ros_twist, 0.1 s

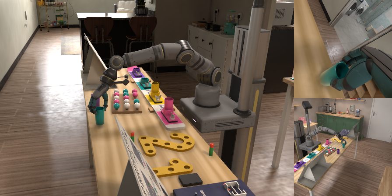R 655 161 76, 0 0 -100, 88 48 0, 35, tips 13 15 104, 18 63 105, 3 63 105. Base. Camera 781 1327 589, -26 -89 -36, -96 27 2

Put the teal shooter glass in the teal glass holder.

twist: {linear: {x: -0.053, y: -0.135, z: 0.132}, angular: {x: 0.01, y: 0.03, z: -0.09}}
gripper: {position: 0.020}
thumb: {thumb_x: -0.006, thumb_y: -0.027, thumb_z: 0.005}
index: {index_x: 0.000, index_y: 0.000, index_z: 0.000}
middle: {middle_x: 0.000, middle_y: 0.000, middle_z: 0.000}
cmd_vel: {linear: {x: 0.000, y: 0.000}, angular: {z: 0.00}}
